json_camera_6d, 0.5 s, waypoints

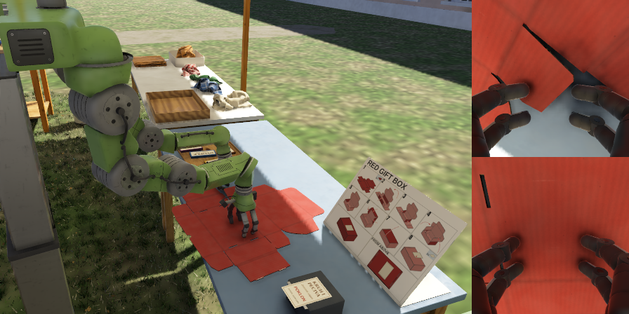R 22 253 1359, -3 89 45, -50 -40 77, 72, tips 18 -44 146, 18 44 146, -18 44 146, -18 -43 146. L -14 139 1598, 20 88 43, -89 -2 45, 44, tips 18 30 130, 18 -30 131, -18 -30 131, -18 30 131. Base. Camera 848, 3 -89 -45
{"right": {"position": [0.022, 0.253, 1.359], "rotation": [-0.865, 0.204, -0.459, -0.502, -0.403, 0.765], "gripper": 0.072, "thumb": [0.018, -0.044, 0.146], "index": [0.018, 0.044, 0.146], "middle": [-0.018, 0.044, 0.146], "ring": [-0.018, -0.043, 0.146]}, "left": {"position": [-0.014, 0.139, 1.598], "rotation": [-0.409, 0.473, -0.780, -0.891, -0.024, 0.453], "gripper": 0.044, "thumb": [0.018, 0.030, 0.130], "index": [0.018, -0.030, 0.131], "middle": [-0.018, -0.030, 0.131], "ring": [-0.018, 0.030, 0.131]}, "base": [0.000, 0.000, 0.000]}

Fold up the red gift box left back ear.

{"right": {"position": [0.020, 0.263, 1.362], "rotation": [-0.867, 0.194, -0.459, -0.498, -0.402, 0.769], "gripper": 0.077, "thumb": [0.018, -0.043, 0.146], "index": [0.018, 0.049, 0.147], "middle": [-0.018, 0.045, 0.147], "ring": [-0.018, -0.046, 0.147]}, "left": {"position": [0.001, 0.150, 1.575], "rotation": [-0.408, 0.471, -0.782, -0.893, -0.027, 0.449], "gripper": 0.044, "thumb": [0.018, 0.030, 0.130], "index": [0.018, -0.030, 0.131], "middle": [-0.018, -0.030, 0.131], "ring": [-0.018, 0.030, 0.131]}, "base": [0.000, 0.000, 0.000]}
